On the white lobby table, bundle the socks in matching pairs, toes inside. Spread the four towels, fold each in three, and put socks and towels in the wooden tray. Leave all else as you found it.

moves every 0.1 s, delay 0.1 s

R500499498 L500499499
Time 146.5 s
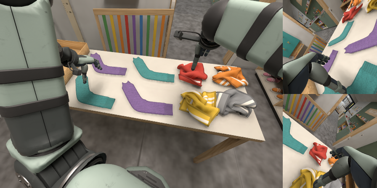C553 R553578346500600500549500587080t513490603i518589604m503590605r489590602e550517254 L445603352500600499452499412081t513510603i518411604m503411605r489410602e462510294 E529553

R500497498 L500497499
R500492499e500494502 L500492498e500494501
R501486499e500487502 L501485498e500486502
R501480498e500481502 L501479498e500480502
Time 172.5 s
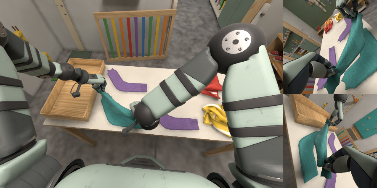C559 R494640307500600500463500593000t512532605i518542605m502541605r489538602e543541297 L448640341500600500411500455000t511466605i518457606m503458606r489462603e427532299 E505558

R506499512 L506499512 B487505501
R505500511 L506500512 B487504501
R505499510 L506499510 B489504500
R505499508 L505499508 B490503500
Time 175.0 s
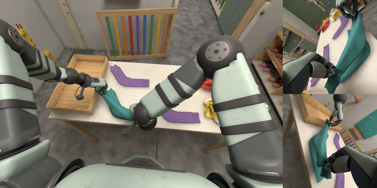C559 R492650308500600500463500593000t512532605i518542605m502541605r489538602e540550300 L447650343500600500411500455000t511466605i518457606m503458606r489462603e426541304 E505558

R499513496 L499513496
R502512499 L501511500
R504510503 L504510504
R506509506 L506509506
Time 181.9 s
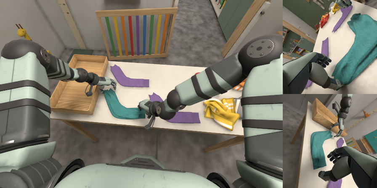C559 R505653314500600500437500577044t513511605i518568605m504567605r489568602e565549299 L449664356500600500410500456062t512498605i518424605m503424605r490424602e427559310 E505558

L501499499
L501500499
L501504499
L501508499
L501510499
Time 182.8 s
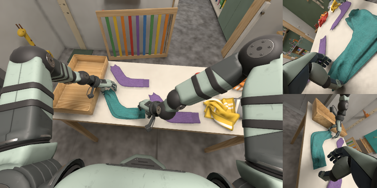C559 R505653314500600500437500577044t513511605i518568605m504567605r489568602e565549299 L449670356500600500410500456062t512498605i518424605m503424605r490424602e427564311 E505558

L501504499
hold
hold
hold
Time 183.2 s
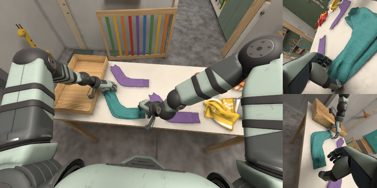C559 R505653314500600500437500577044t513511605i518568605m504567605r489568602e564549299 L449671356500600500410500456062t512498605i518424605m503424605r490424602e427565311 E505558

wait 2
Lt500498500i500503500m500502500r500502500
Lt500495500i500506500m500505500r500505500
Li500506500
Lt500495500i500506500m500505500r500505500
Lt500495500i500506500m500505500r500505500
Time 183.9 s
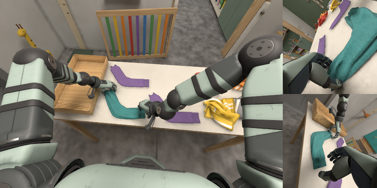C559 R505653314500600500437500577044t513511605i518568605m504567605r489568602e564549299 L449671356500600500410500456054t512495604i518429605m503428605r490428602e427565311 E505558

Lt500495500i500506500m500505500r500505500
Lt500495500i500505500m500505500r500505500
Lt500495500i500505500m500505500r500505500
Lt500495500i500504500m500505500r500505500
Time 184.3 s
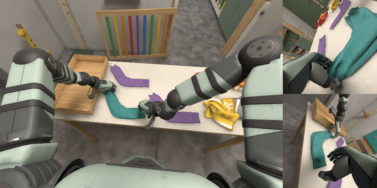C559 R505653314500600500437500577044t513511605i518568605m504567605r489568602e564549299 L449671356500600500410500456043t512491604i518436605m503435605r490435602e427565311 E505558

Lt500495500i500504500m500505500r500505500
Lt500495500i500504500m500505500r500505500
Lt500495500i500504500m500505500r500505500
Lt500495500i500504500m500505500r500505500
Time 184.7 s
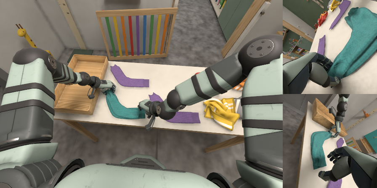C559 R505653314500600500437500577044t513511605i518568605m504567605r489568602e564549299 L449671356500600500410500456034t512487604i518441605m503440605r490440602e427565311 E505558

Lt501495500i500504500m500505500r500505500
Lt501495500i500504500m500505500r500505500
Lt500495500i500504500m500505500r500505500
Lt500495500i500504500m500505500r500505500
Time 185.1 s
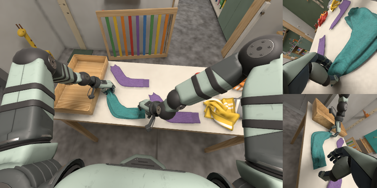C559 R505653314500600500437500577044t513511605i518568605m504567605r489568602e564549299 L449671356500600500410500456024t513482604i518445605m503446605r490446602e427565311 E505558

Lt500495500i500504500m500505500r500505500
Lt500495500i500504500m500505500r500505500
Lt500495500i500505500m500506500r500505500
Lt500495500i500505500m500506500r500505500
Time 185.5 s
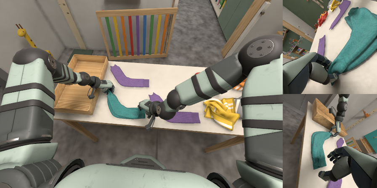C559 R505653314500600500437500577044t513511605i518568605m504567605r489568602e564549299 L449671356500600500410500456014t512477604i518450605m503452606r490452602e427565311 E505558

Lt500495500i500505500m500506500r500505500
Lt500494500i500505500m500506499r500505500
Lt500494500i500506500m500507499r500505500
Lt500497499i500506499r500505500
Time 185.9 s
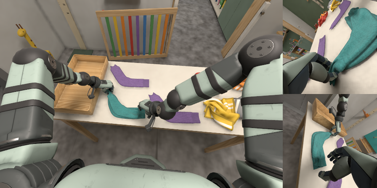C559 R505653314500600500437500577044t513511605i518568605m504567605r489568602e564549299 L450671356500600500410500456007t512475605i518454606m503457606r490458603e427565311 E505558

Li500507498
Lt501489497i499505498
Lt502476493i498510496m501507496
Lt504466487i498515493m501509494
Lt504465484i498517491m501510493
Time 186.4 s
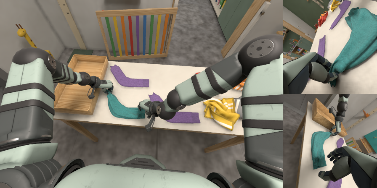C559 R505653314500600500437500577044t513511605i518568605m504567605r489568602e564549299 L450671356500600500410500456005t512475605i517458605m503459607r490462603e427565311 E505558

Lm501511493
hold
Lt504466484
hold
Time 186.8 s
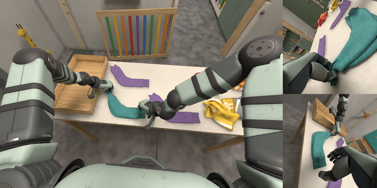C559 R505653314500600500437500577044t513511605i518568605m504567605r489568602e564549299 L449671356500600500410500456004t512473605i519457605m503457606r490461603e427565311 E505558

hold
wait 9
L501495497503500501500
L502490496505500503500
L503487496507500503500
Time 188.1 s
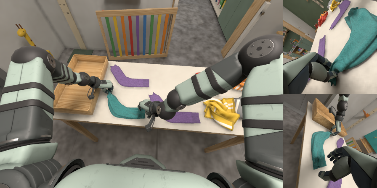C559 R505653314500600500437500577044t513511605i518568605m504567605r489568602e565549299 L450670355499600503410500456004t512473605i519457605m503457606r490461603e427564311 E505558

L503486495507500503500
L503488494507500503500
L503490493507500504500
L503492492507500504500
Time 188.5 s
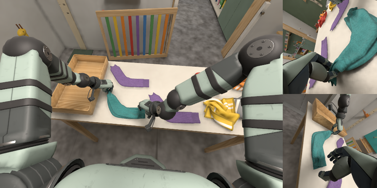C559 R505653314500600500437500577044t513511605i518568605m504567605r489568602e564549299 L450665354494599513410501456004t512473605i519457605m503457606r490461603e429556310 E505558

L503493492507500503500
L504493492507500503500
L504492492507500504500
L504494490508500504500
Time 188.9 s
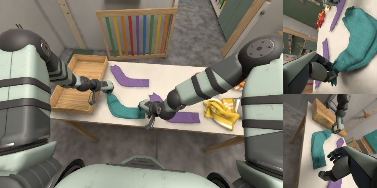C559 R505653314500600500437500577044t513511605i518568605m504567605r489568602e564549299 L452662352489597523410501456004t512473605i519457605m503457606r490461603e432551309 E505558

L505495489509500504500
L506496488509500505500
L506497488509500505500
L506497488509500504500
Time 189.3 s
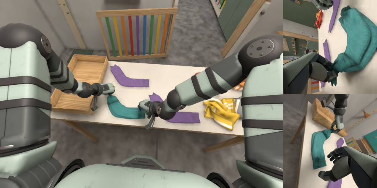C559 R505653314500600500437500577044t513511605i518568605m504567605r489568602e564549299 L453660348483592535410500456004t512473605i519457605m503457606r490461603e434548309 E505558

L506497488509500504500
L506499488509500504500
L506502488509500504500
L506504488510500505500
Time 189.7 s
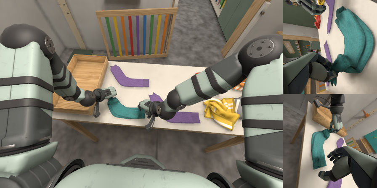C559 R505653314500600500437500577044t513511605i518568605m504567605r489568602e564549299 L455659344478585547410501456003t512473605i519457605m503457606r490461603e436549309 E505558

L506504488510500505500
L505504488509500504500
L505504488509500504500
L505506489510500504500
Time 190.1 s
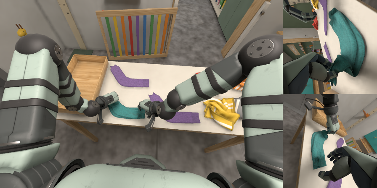C559 R505653314500600500437500577044t513511605i518568605m504567605r489568602e564549299 L457661339473577558410501456003t512473605i519457605m503457606r490461603e436556311 E505558

L505508490510500505500
L505509491510500505500e495544503
L504508491509500504500e489547499
L501505494506500503500e492533497
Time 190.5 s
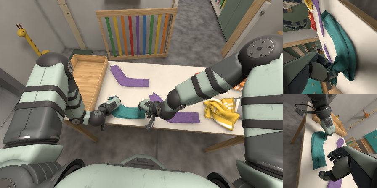C559 R505653314500600500437500577044t513511605i518568605m504567605r489568602e564549299 L459664336468566568410501456003t512473605i519457605m503457606r490461603e436571313 E505558

hold
L501499499
hold
hold
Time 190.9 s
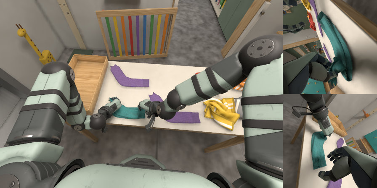C559 R505652314500600500437500577044t513511605i518568605m504567605r489568602e564548299 L459665335466563570410501456003t512473605i519457605m503457606r490461603e434579313 E505558

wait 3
L503499496
L506498493499500499500e495501499
L508498492498500499500e492498499
L507497493e493499499
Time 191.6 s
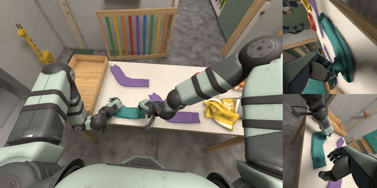C559 R505652314500600500437500577044t513511605i518568605m504567605r489568602e564548299 L461665334467563570410501456003t512473605i519457605m503457606r490461603e433580313 E505558

L507497493499500499500e495499500
L507498493498500499500e493499498
L508498493e495499500
L508498493499500499500e495500500
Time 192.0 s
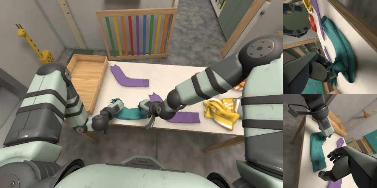C559 R505652314500600500437500577044t513511605i518568605m504567605r489568602e564548299 L464664332467566568410501456003t512473605i519457605m503457606r490461603e430580312 E505558

L508499492498500499500e494502498
L508500492498500499500e495503498
L508502491498501499500e496505498
L508502492498500499500e496505498
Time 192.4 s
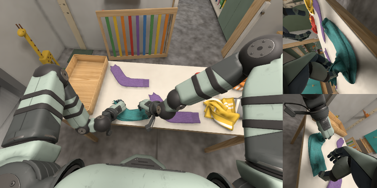C559 R505652314500600500437500577044t513511605i518568605m504567605r489568602e564548299 L467664329468568566410501456003t512473605i519457605m503457606r490461603e428581311 E505558

L507501492498500499500
L507501492498500499500
hold
hold
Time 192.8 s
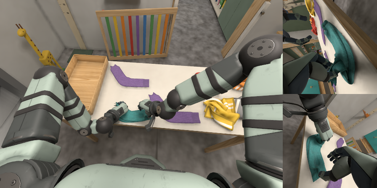C559 R505652314500600500437500577044t513511605i518568605m504567605r489568602e565548299 L470665327469570564410501456003t512473605i519457605m503457606r490461603e428582311 E505558

hold
hold
hold
L500500497
hold
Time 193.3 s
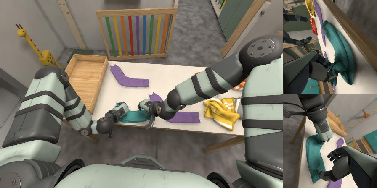C559 R505652314500600500437500577044t513511605i518568605m504567605r489568602e564548299 L470665327470571564410501456003t512473605i519458605m503457606r490461603e428582311 E505558

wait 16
Li497517492m501512494
Lt503476490i498508496m500504496r499493501
Lt501499498i499487501m500485500r498481502
Lt500518500i500473500m500477500r498468501
